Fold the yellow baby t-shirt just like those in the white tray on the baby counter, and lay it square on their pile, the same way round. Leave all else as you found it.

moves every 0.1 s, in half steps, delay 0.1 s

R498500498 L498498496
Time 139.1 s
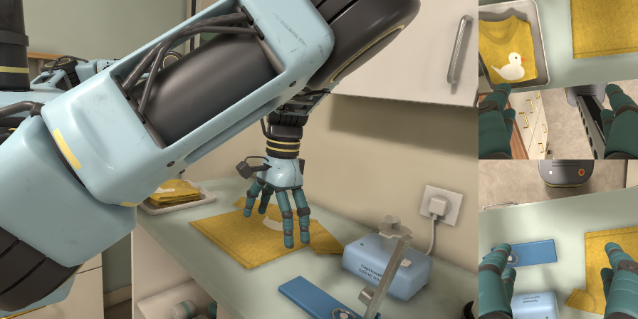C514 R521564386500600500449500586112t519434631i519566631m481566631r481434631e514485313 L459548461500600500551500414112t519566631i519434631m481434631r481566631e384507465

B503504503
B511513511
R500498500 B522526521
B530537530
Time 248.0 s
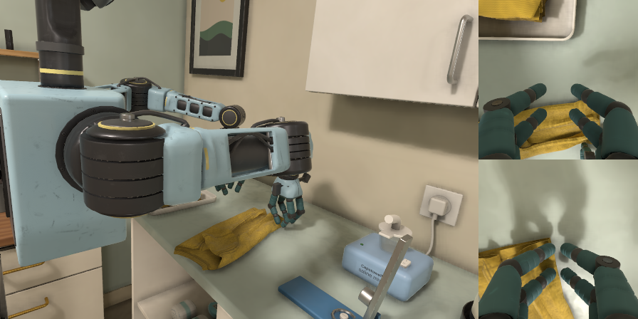C514 R542595458507600506562500421005t518489631i519511631m481511631r481489631e519527382 L498581478500600500578500562029t518523631i519478631m481477631r481523631e423516490

R501480510504500494500 L500500498500502500500
R499470508504500494500 L500498498e506494497
R496464506504500494500
R496470504
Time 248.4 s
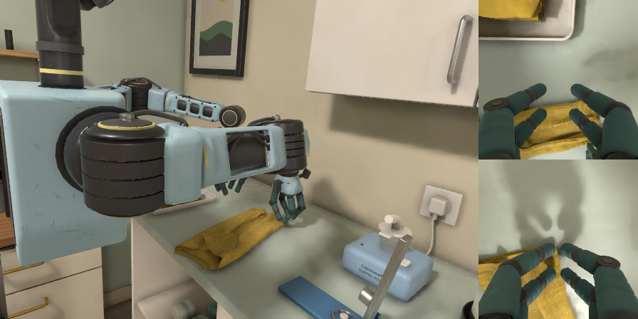C514 R543592460510599507562500421005t518489631i519511631m481511631r481489631e518526382 L498581478500600500578500562029t518523631i519478631m481477631r481523631e423516490

hold
hold
hold
hold
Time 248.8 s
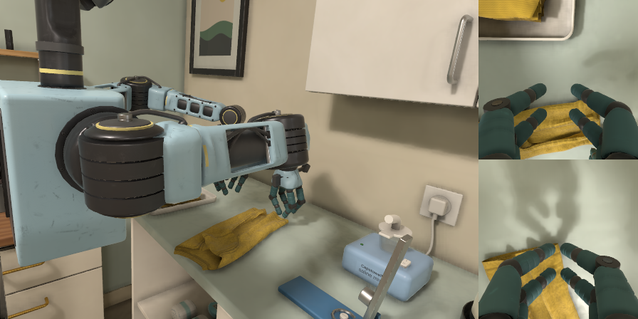C514 R542589461511599509561500421005t518489631i519511631m481511631r481489631e518524382 L498581478500600500579500562029t518523631i519478631m481477631r481523631e423515490

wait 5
R501496492502506500500t500497500i500503500m500503500r500497500 L502498498500498500500t500503500i500496500m500497500r500503500
R501492490502512502500t500495500i500506500m500505500r500495500 L506498500
R503490486502518502500i500505500m500505500 L510498501500496500500r500503500
R503488486500522504500t500495500i500505500m500505500r500495500 L512500503500494500500
R503488484500528504500i500504500m500504500r500496500 L512500503
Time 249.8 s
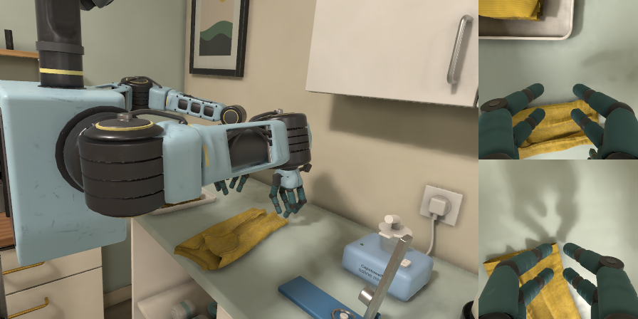C514 R543588460511599509558501418013t518485631i519515631m481514631r481485631e519523381 L499581478500600500578500563035t518526631i519474631m481475631r481525631e424515490

R503488484502530504500t500495500i500505500m500505500r500495500 L514502505502494500500
R503488484502534504500m500504500r500496500 L514502505502494500500
R503488482502536504500t500495500i500505500m500505500r500495500 L516502505502492500500
R503490482502538506500m500504500 L516502503500492498500
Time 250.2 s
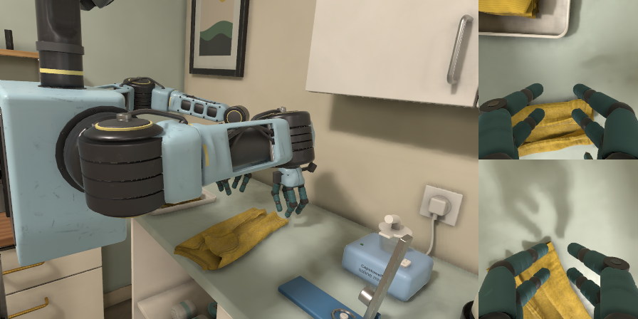C514 R543586458510599507542502409025t518479631i519520631m481520631r481480631e521522379 L502581479500600500576500565036t518526631i519474631m481474631r481526631e426516489

R501492484502538506500t500495500i500505500m500505500r500495500 L518502503500492498500
R501494486502540506500m500504500 L518502503500490498500
R501494486502542506500 L518504503500490500500
R501494488502544506500 L518506503500490500500
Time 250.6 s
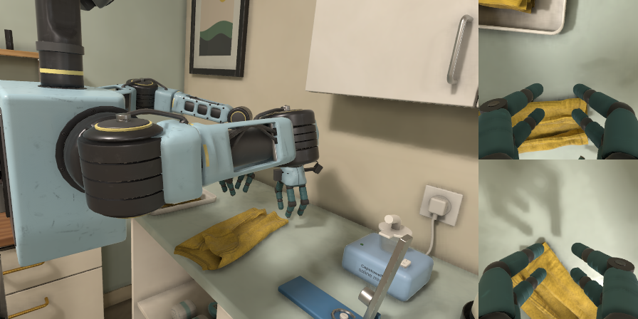C514 R544585456509599506524504403034t518474631i519525631m481525631r481475631e522521378 L504582480500600500573500568036t518526631i519474631m481474631r481526631e428517488

R499496490502544506500 L518506501500490500500
R499498492500544506500 L516506501500490500500
R498498494500544506500 L516506499500492500500
R498500496500544506500 L514508499502492500500
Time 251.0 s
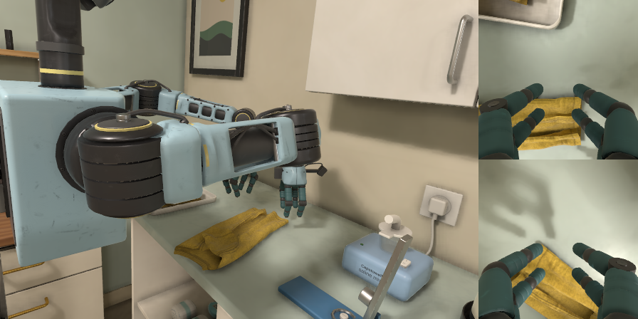C514 R544585455507600505500505400036t518474631i519526631m481526631r481474631e522521378 L507583481500600500569500572036t518526631i519474631m481474631r481526631e431518486

R496502498500544504500 L514508499
R496506498500542504500 L514512497502494500500
R496508500500540504500 L514514497
R494510502500538504500 L514516495500496498500
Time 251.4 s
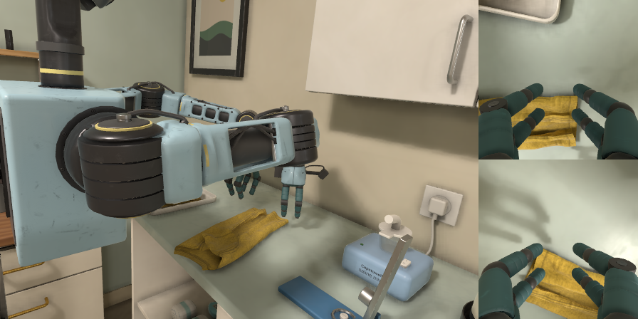C514 R544585455505600503477505403036t518474631i519526631m481526631r481474631e521522379 L510584481500600500566500575036t518526631i519474631m481474631r481526631e434519485

R494512502500538504500 L512516495500496498500
R492514501500536504500 L513516493
R492516503500534502500 L511516493500496500500
R492516503500532502500 L511518493
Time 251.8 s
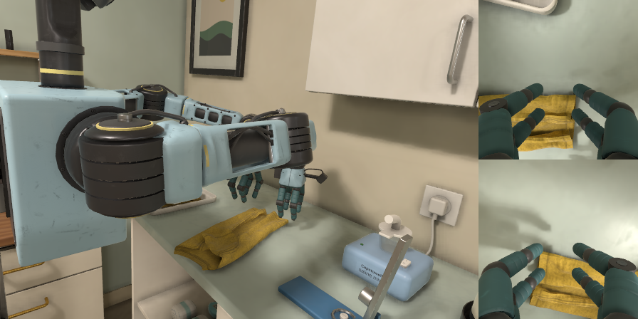C514 R543588456503600502455503411036t518474631i519526631m481526631r481474631e519524381 L513587481500600500564500577036t518526631i519474631m481474631r481526631e437521483

R492516503500528502500 L509516493
R494512503500526502500 L506514495500498500500
R494512503500522502500 L506512495
hold
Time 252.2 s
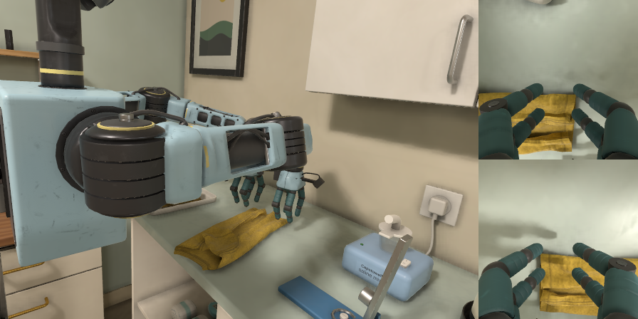C514 R542590457502600502441502419036t518474631i519526631m481526631r481474631e517525383 L514590480500600500563500577036t518526631i519474631m481474631r481526631e438522482

L500504496
hold
hold
hold
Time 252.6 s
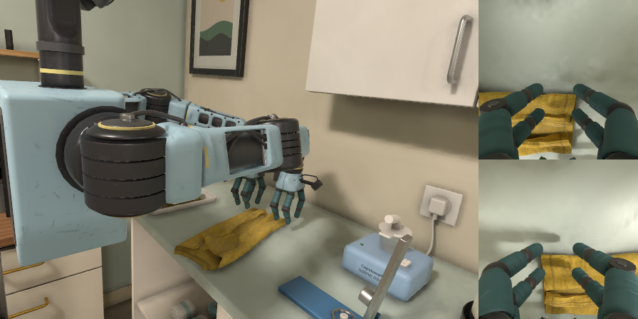C514 R542591457502600501437502422036t518474631i519526631m481526631r481474631e516526384 L515591479500600500563500578036t518526631i519474631m481474631r481526631e439523481

hold
R496502496 L498502498
R496506496 L498506498
R496512496 L498512498
R496514498500502500500 L498516498500498500500
